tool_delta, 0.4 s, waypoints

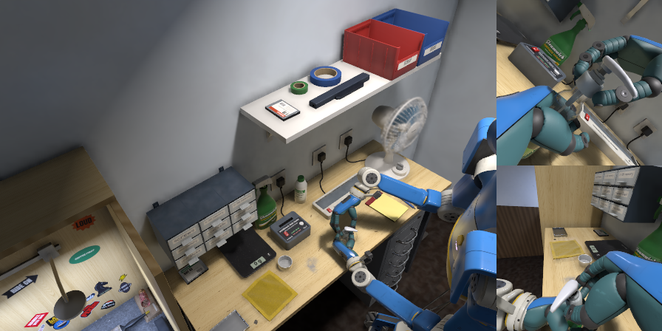R 270 1098 830, 4 82 -57, -100 2 -4, 21, tips 14 29 124, 22 65 125, 4 65 125. L 295 1164 884, 42 3 91, 90 -8 -42, 0, tips 13 -42 122, 19 -35 76, 5 -33 74. Base. Camera 1975, -6 66 75, 100 9 0

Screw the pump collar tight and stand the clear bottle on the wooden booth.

R500502500500500500485t503522493i498483494m500495498 L500500500500500500500t500492498i500501494m501500496
